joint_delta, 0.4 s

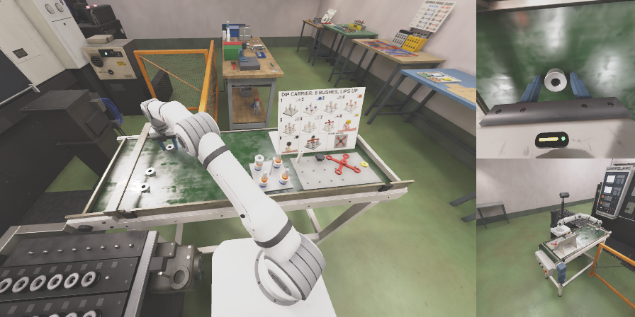R joints -37 57 52 0 72 36, 630 436 20, 0 0 -100, 3 -100 0, 54. Torso joints 517. Base. Head -6 48. Camera 2 143 597, 66 -7 -74, -10 -100 0

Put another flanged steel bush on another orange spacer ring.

R500500499500501500462
